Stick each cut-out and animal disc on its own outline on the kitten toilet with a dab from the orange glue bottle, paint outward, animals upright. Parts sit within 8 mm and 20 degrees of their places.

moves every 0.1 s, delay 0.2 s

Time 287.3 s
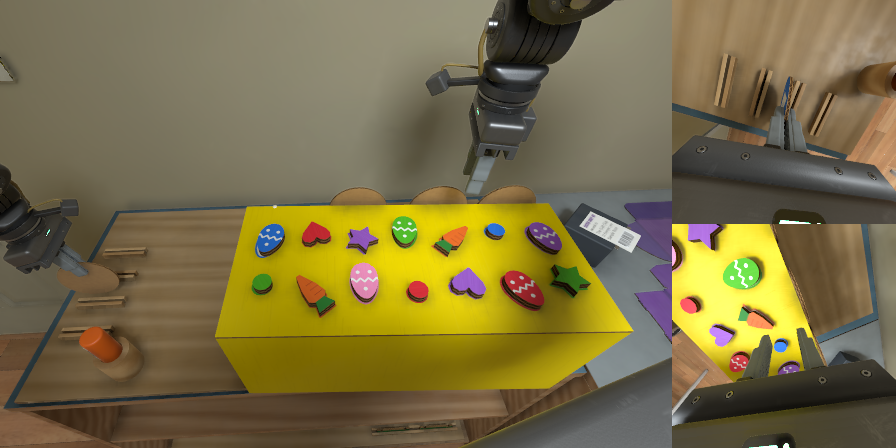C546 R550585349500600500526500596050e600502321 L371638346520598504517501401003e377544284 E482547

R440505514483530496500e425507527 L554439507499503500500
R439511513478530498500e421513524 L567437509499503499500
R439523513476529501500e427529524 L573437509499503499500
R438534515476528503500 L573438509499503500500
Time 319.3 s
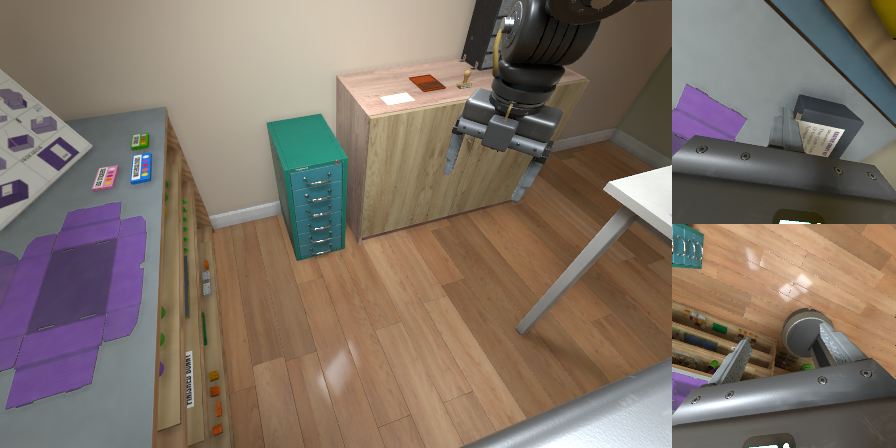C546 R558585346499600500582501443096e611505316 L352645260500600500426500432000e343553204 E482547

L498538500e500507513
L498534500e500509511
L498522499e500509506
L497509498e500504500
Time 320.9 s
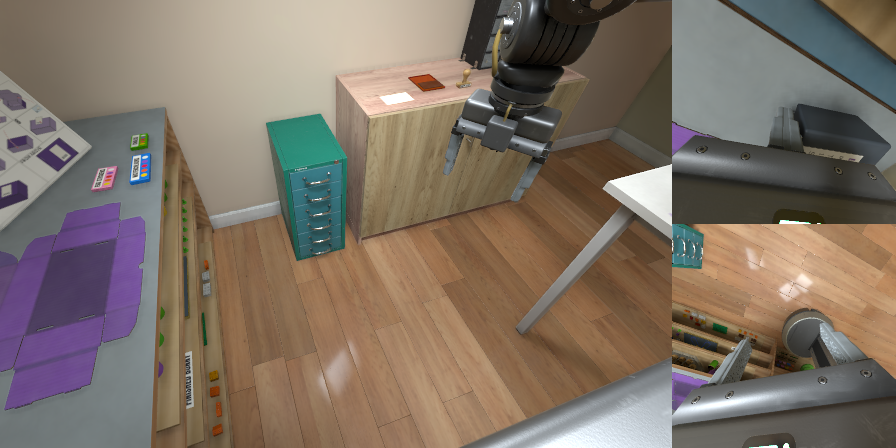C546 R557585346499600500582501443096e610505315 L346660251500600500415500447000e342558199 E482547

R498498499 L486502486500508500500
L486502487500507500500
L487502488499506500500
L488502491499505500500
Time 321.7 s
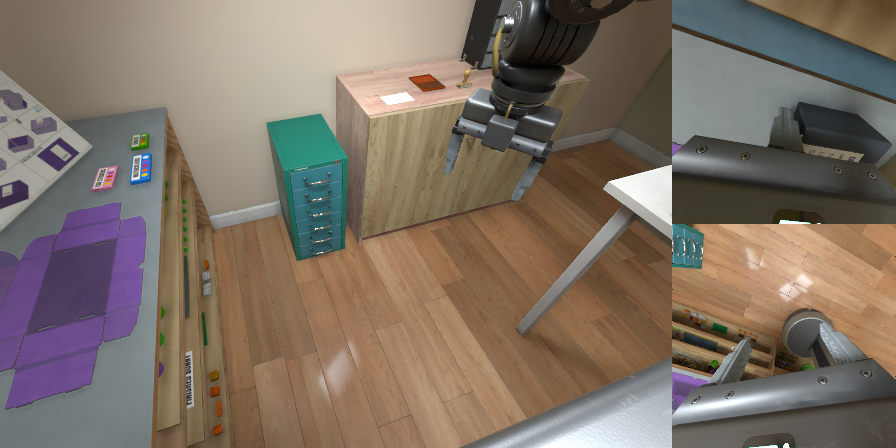C546 R557585346499600500582501443096e610505315 L341660245500600500408500462000e343558193 E482547

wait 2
L501502500
L506501502
L512496504
L515486505
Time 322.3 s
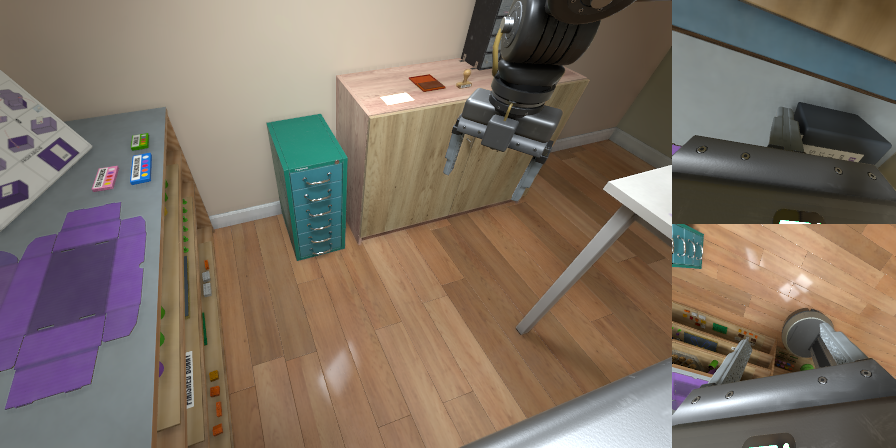C546 R558585346500600500582501443096e611505316 L342660245500600500408500462000e344558194 E482547

L512467505500501500500
L508454505
L505458505500502500500
L506472507500503500500
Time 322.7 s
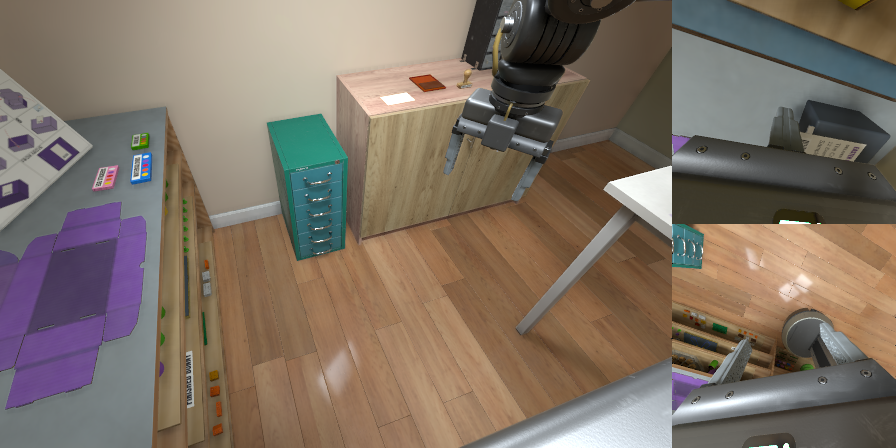C546 R558585346499600500582501443096e611505315 L346649247500600500407500462000e344556191 E482547

L507480508499504499500
L507482509499504499500
L508482509500504500500
Re500500500 L508482509500503500500e499492508
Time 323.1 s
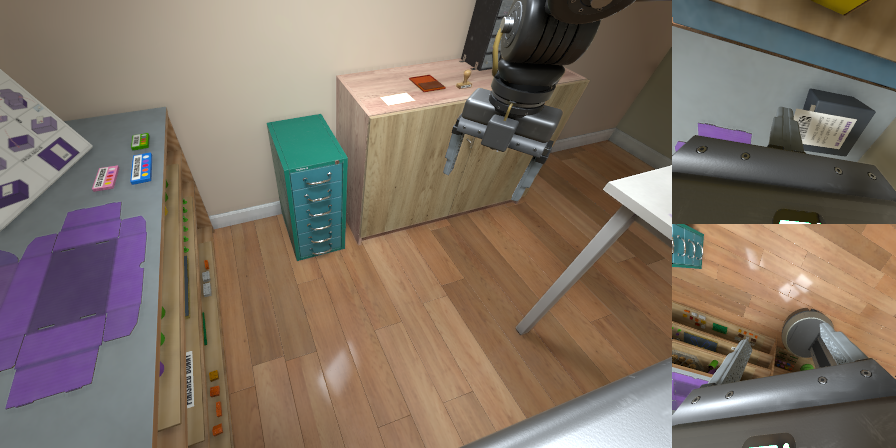C546 R558585346500600500582501443096e611505316 L349639250500600500406500467000e344555193 E482547

Re499500500 L509482509500504500540e498487510
R500500500 L514471517500507500540e499475519
L524456528500511500540e499461531
L531441537500515500540e503447542
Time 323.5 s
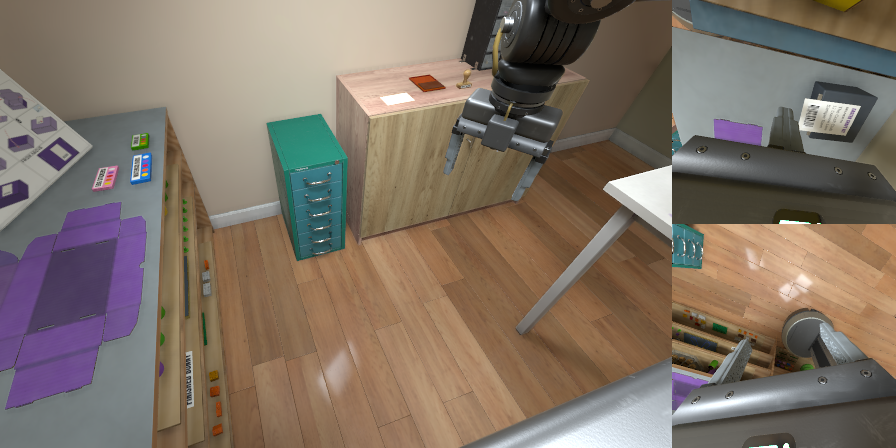C546 R558585346500600500582501443096e611505316 L354630255500600500404500473007e344549197 E482547

L537436542500518500540e509440547
L539432545500519499540e516437548
L540433545500519499540e524435546
L539439544500519499540e530438543
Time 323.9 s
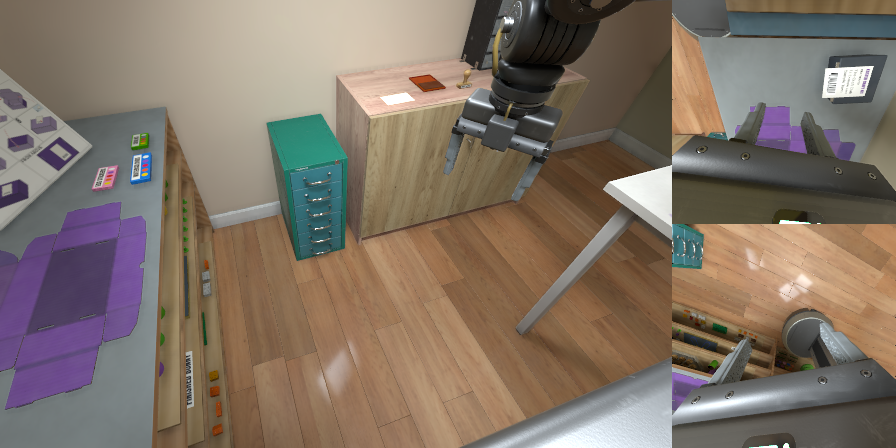C546 R558585346500600500582501443096e611505315 L367605270499600500400499496065e346526215 E482547

L537455542500518500530e530450541
L533472537500515499500
L522488525500510499500
L511497513500506499500
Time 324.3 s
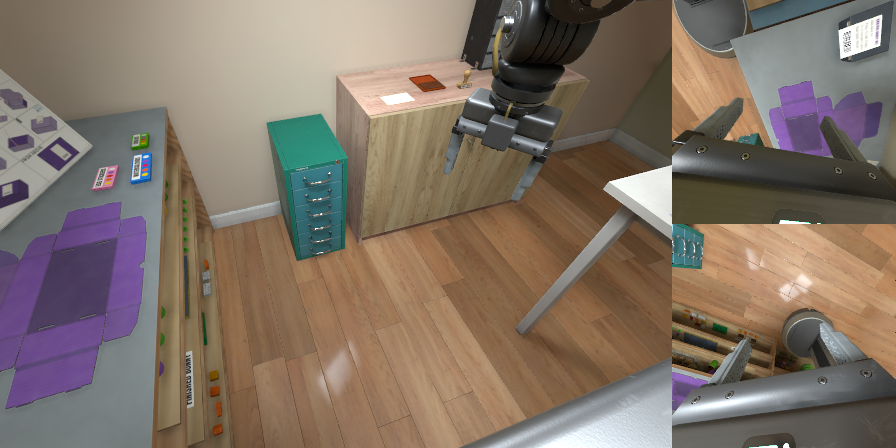C546 R558585346499600500582501443096e610505316 L382586287499600499402499520109e358506231 E482547

L503500504
hold
hold
hold
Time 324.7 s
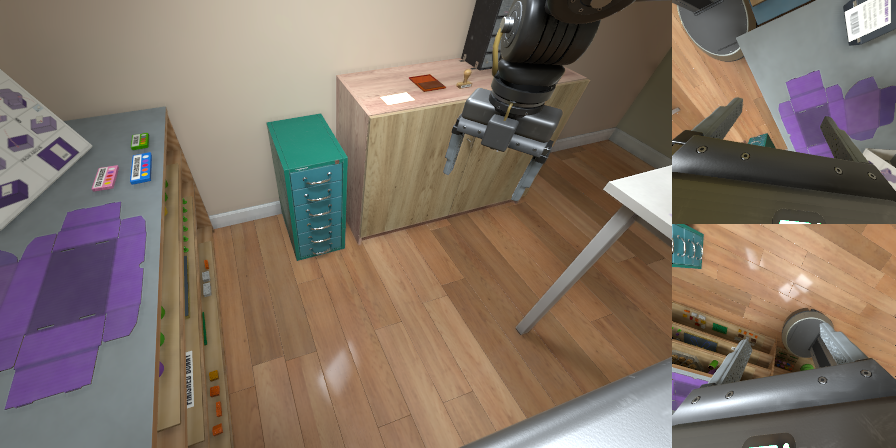C546 R558585346500600500582501443096e611505316 L385585290500600499403500525109e360504235 E482547

hold
hold
E504500
E518499
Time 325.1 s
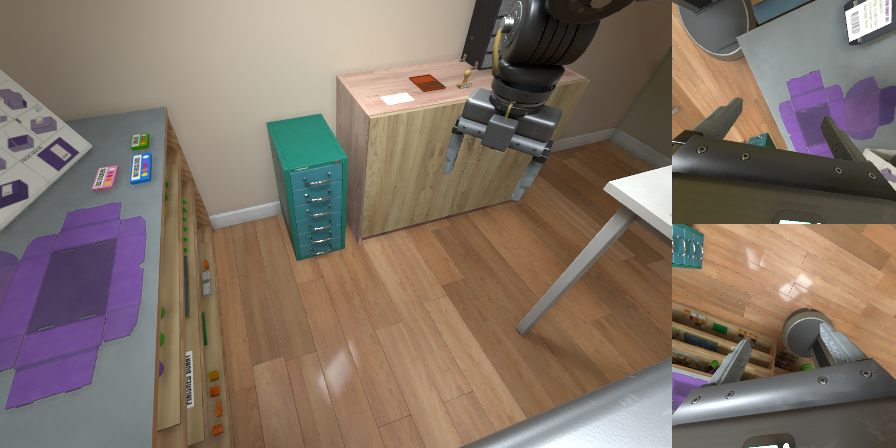C546 R558585346499600500582501443096e611505315 L385585290500600499403500525109e360504235 E482547

E542498
L500500500 E572497
E603495
E629494
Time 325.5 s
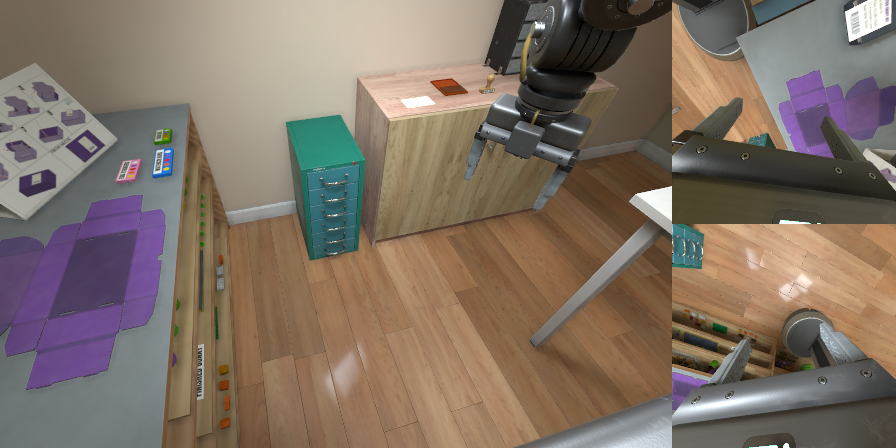C546 R573585337500600500573501432096e622505300 L395585305500600499408500538109e363504254 E490546

E649493
E664492
E671492
E671492
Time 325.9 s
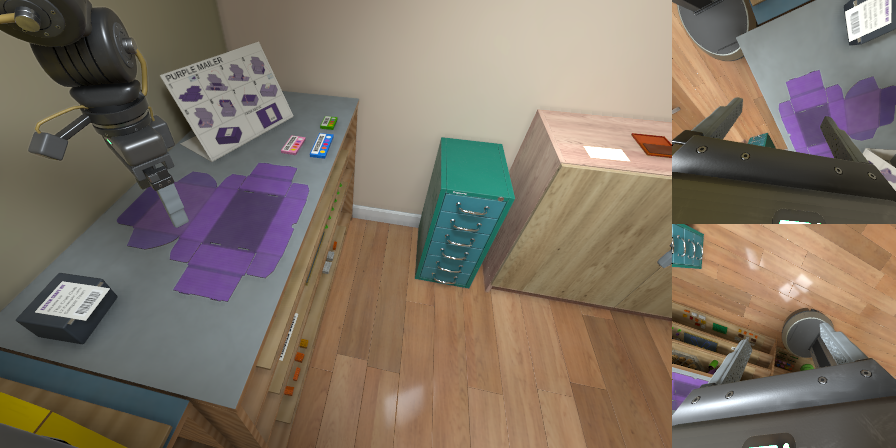C544 R622585279500600501524501403096e642506221 L455586350500600500444500583109e401505325 E523545

E663493
E649493
E628494
E601495
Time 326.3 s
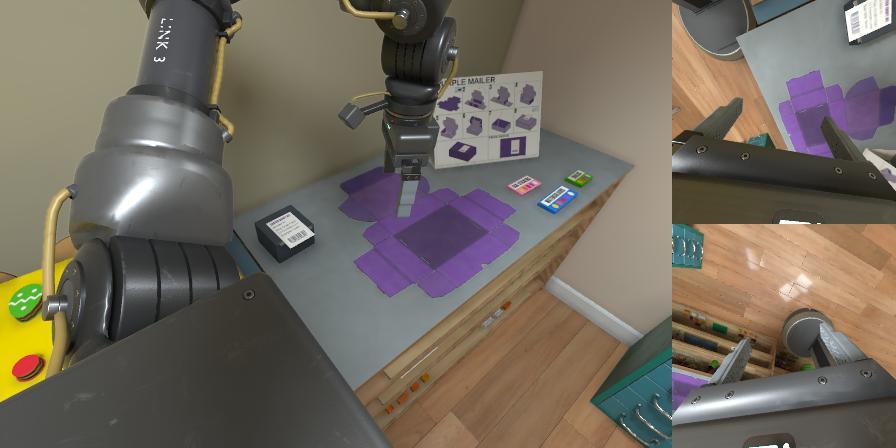C543 R628586188500600501456501410096e605506131 L546587350499600500510500599109e488506366 E563543

E570497
hold
hold
hold
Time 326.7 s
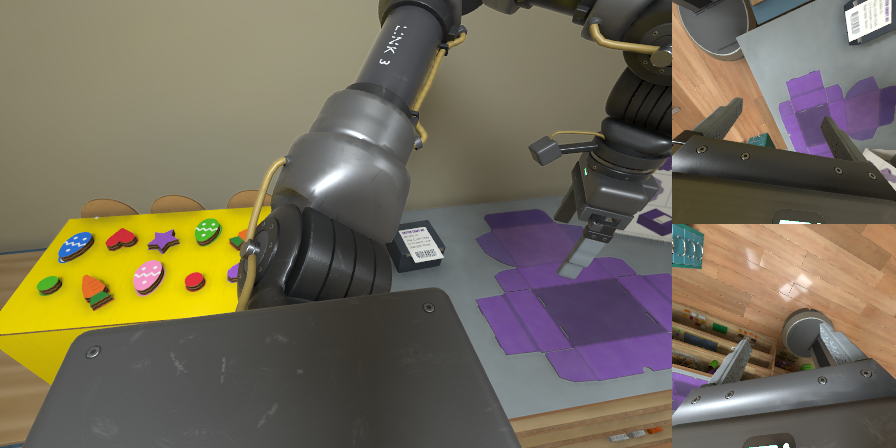C542 R606587145500600500427501432096e565507100 L587587326499600500545500589109e538506362 E584542

hold
hold
hold
hold
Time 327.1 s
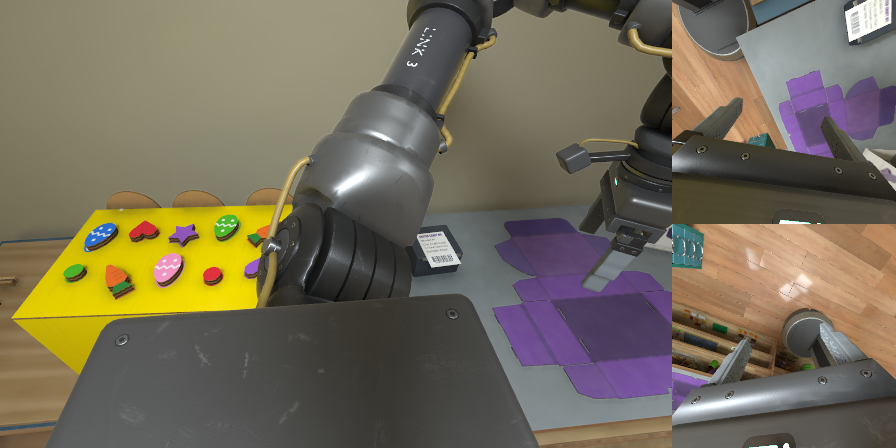C542 R604587143500600500426501433096e563507098 L589587324499600500547500588109e541506361 E585542

hold
hold
hold
hold
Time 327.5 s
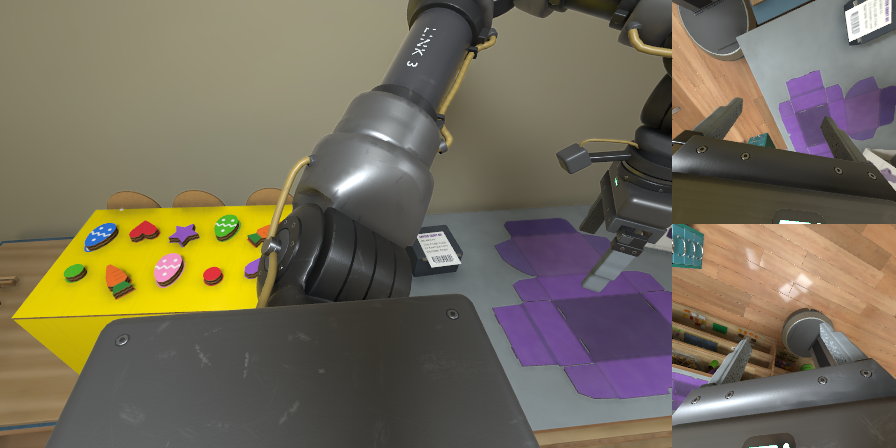C542 R604587143500600500426501433096e563507098 L589587324499600500547500588109e541506361 E585542

hold
hold
hold
hold
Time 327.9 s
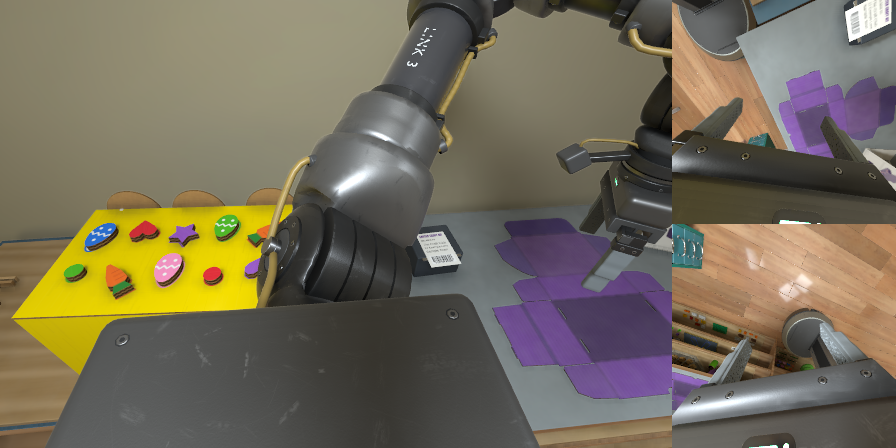C542 R604587143500600500426501433096e563507098 L589587324499600500547500588109e541506361 E585542

done
